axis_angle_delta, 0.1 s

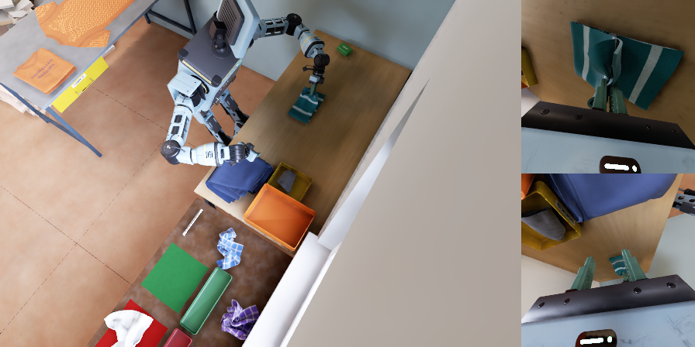R 469 -294 225, 8 56 -82, -99 14 0, 50. L 516 290 89, 8 -49 -87, 5 87 -49, 7. Base. Camera 942 -899 1725, -23 32 -92, 85 53 -3

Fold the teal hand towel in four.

right position: 0.0 0.0 0.0
left position: 0.0 1.1 -1.0; rotation: -1.00 -0.01 0.00 1.8; gripper: 0.5
base: 0.0 0.0 0.0
